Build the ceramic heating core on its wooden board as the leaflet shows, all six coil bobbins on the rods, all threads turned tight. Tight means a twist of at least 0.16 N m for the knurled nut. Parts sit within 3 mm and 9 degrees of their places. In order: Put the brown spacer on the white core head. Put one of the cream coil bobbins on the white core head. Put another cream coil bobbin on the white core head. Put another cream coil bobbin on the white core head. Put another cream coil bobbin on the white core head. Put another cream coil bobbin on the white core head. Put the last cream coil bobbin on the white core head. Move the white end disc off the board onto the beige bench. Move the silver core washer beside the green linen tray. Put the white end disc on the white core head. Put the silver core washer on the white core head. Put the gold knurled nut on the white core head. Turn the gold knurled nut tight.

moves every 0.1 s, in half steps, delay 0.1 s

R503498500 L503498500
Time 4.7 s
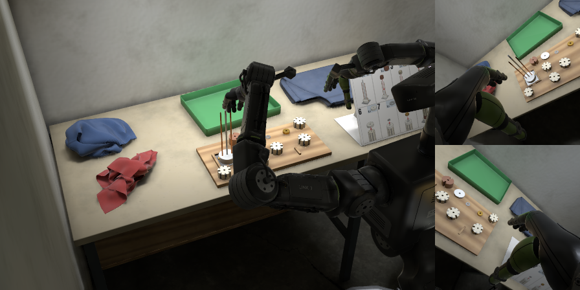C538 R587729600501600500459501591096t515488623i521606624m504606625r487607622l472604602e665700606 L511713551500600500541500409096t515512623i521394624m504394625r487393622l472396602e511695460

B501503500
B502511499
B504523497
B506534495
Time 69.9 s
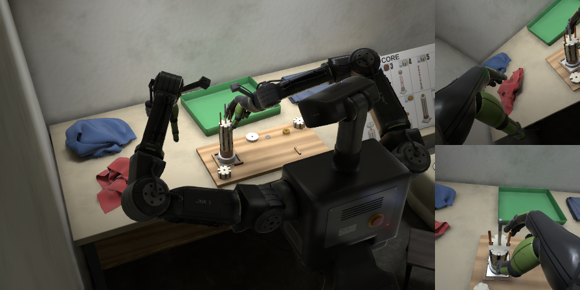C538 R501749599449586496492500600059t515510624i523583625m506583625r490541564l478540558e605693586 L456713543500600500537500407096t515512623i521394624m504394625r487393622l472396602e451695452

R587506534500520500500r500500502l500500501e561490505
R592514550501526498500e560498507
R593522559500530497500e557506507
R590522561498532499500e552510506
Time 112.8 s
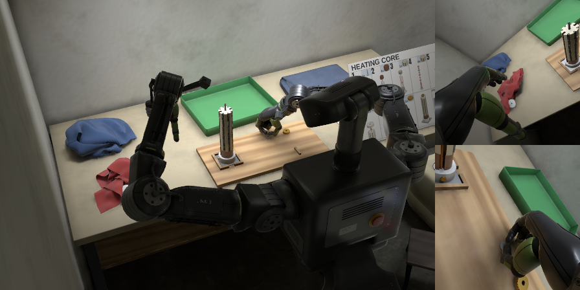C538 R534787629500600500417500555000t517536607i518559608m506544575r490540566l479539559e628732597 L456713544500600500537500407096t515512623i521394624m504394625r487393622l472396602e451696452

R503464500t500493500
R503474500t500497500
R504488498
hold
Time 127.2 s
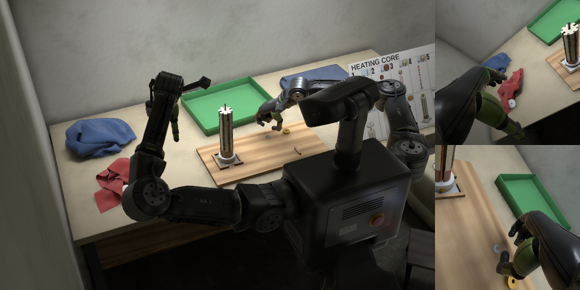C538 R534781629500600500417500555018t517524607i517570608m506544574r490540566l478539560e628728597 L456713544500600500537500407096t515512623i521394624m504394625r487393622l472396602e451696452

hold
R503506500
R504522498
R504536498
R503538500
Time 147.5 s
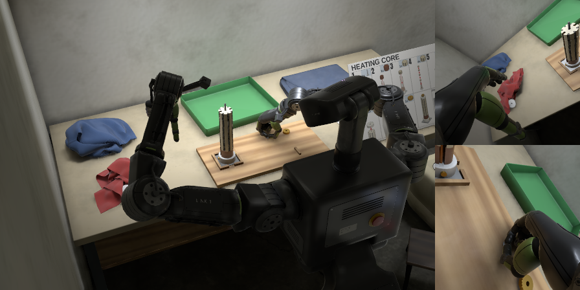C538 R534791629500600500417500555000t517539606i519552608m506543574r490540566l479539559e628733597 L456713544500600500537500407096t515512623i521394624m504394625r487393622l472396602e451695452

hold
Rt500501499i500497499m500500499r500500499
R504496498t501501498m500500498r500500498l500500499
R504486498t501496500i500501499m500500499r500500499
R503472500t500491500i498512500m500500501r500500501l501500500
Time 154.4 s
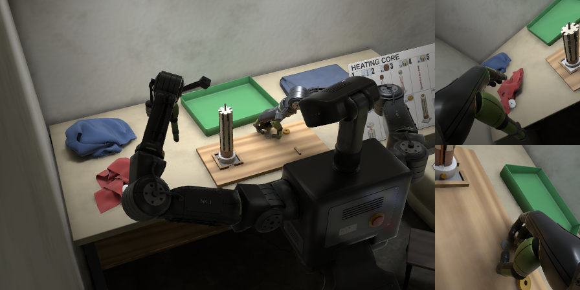C538 R534791629500600500417500555018t517524606i517570608m507544574r490540566l479539560e628733597 L456713544500600500537500407096t515512623i521394624m504394625r487393622l472396602e451696452

R504500498
hold
R503498500
Rt500504500i500495500
hold
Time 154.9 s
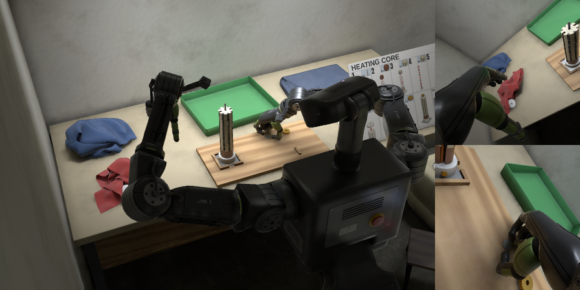C538 R534791629500600500417500555018t517524606i517570608m507544574r490540566l479539560e628733597 L456713544500600500537500407096t515512623i521394624m504394625r487393622l472396602e451696452

hold
Rt501503500i501495500
Ri500495500
hold
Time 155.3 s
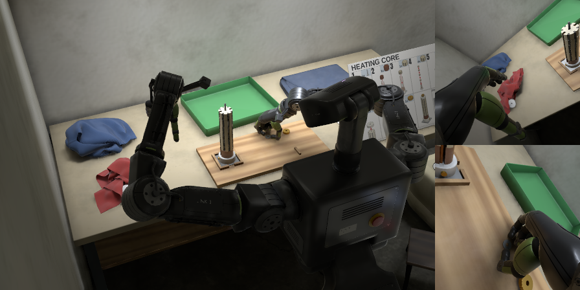C538 R534791629500600500417500555011t517528606i518565608m507544574r490540566l479539560e628733597 L456713544500600500537500407096t515512623i521394624m504394625r487393622l472396602e451696452

Rt500502500i501495500
Rt500503500i501495500
Rt500503500i501495500
Rt499504500i500495500
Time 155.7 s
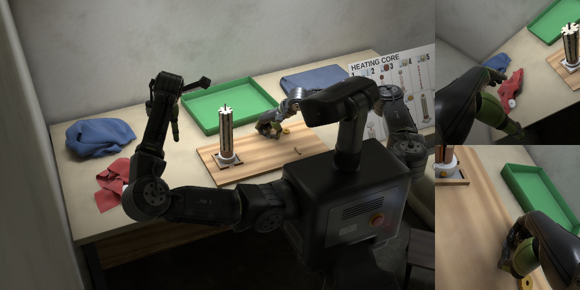C538 R534791629500600500417500555005t518531606i519559608m507544574r490540566l479539560e628733597 L456713544500600500537500407096t515512623i521394624m504394625r487393622l472396602e451696452

Ri500495500
Rt500504500i501495500
Rt500503500
Rt500504500
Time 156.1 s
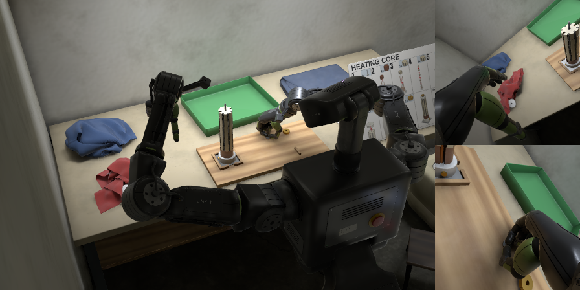C538 R534791629500600500417500555000t517536606i519552608m507544574r490540566l479539560e628733597 L456713544500600500537500407096t515512623i521394624m504394625r487393622l472396602e451696452

Ri500499500
Rt500504500
Rt500504500
Rt501505500
Rt501502498i500497498m500500499r500500499l500500499
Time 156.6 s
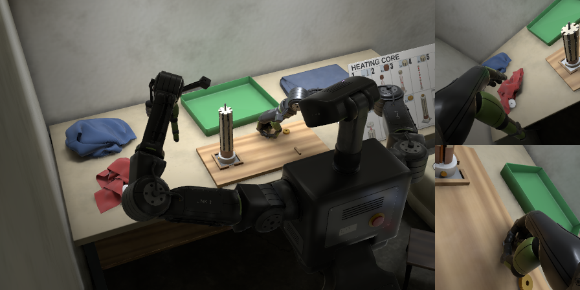C538 R534791629500600500417500555000t517540607i519551609m507544574r490540566l479539560e628733597 L456713544500600500537500407096t515512623i521394624m504394625r487393622l472396602e451696452

R501496498i500497498m500500498r500500498l500500498
R503486500t500497500i499502499l500500499
R503472500t500490500i499512500m499500500r500501500
R504464498t499486500i498518500m499500502r500500501l500500501
R502460497t499487500i498516500
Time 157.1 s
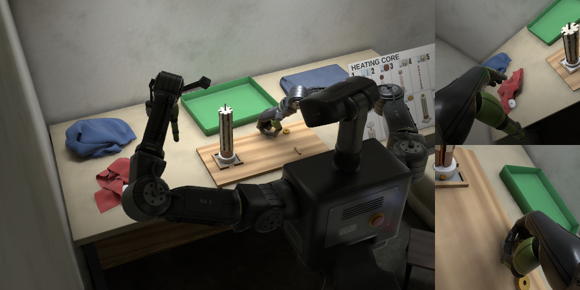C538 R534788629500600500417500555000t517537607i519554608m507544573r490540565l478539558e628732597 L456713544500600500537500407096t515512623i521394624m504394625r487393622l472396602e451696452

R503462500t500492501m500500501r500500501
R502468501t500496500
R503482500
hold
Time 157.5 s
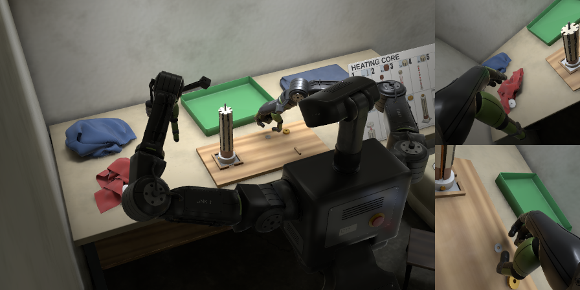C538 R534781629500600500417500555018t517524607i517570608m506544574r490540566l478539559e628728597 L456713544500600500537500407096t515512623i521394624m504394625r487393622l472396602e451696452

R503498500
hold
R501500498
R501514498
R503530500
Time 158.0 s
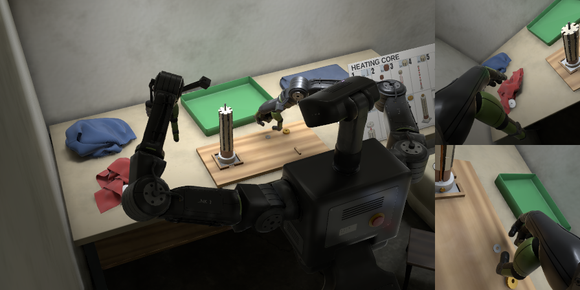C538 R534781629500600500417500555019t517523606i517570608m506544574r490540566l478539559e628729597 L456713544500600500537500407096t515512623i521394624m504394625r487393622l472396602e451696452

R504538501
R502536501
R502528501
R501518498e497502500
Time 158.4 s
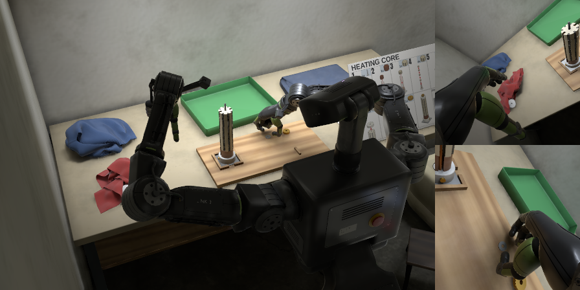C538 R534789630500600500417500555019t517523606i517570608m506544574r490540566l478539559e628733597 L456713544500600500537500407096t515512623i521394624m504394625r487393622l472396602e451696452

R502508497
hold
R503498500
hold
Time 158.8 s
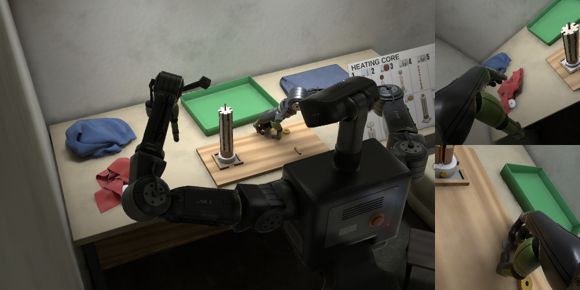C538 R534791630500600500417500555019t517523606i517570608m506544574r490540566l478539559e628733597 L456713543500600500537500407096t515512623i521394624m504394625r487393622l472396602e451696452

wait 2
Rt501505500i501495500
hold
Ri500495500
Rt500502500i500495500
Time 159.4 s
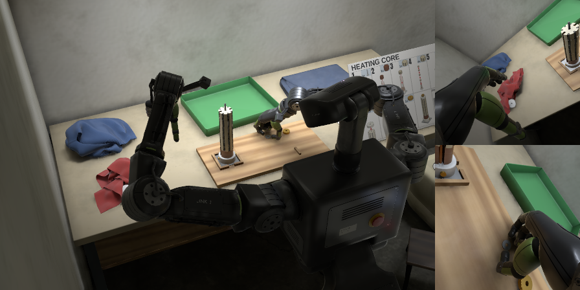C538 R534791630500600500417500555014t518527606i518567608m506544574r490540566l478539559e628733597 L456713544500600500537500407096t515512623i521394624m504394625r487393622l472396602e451696452

Rt500501500i501495500
Rt499497500i500495500
Ri500495500
Ri500495500
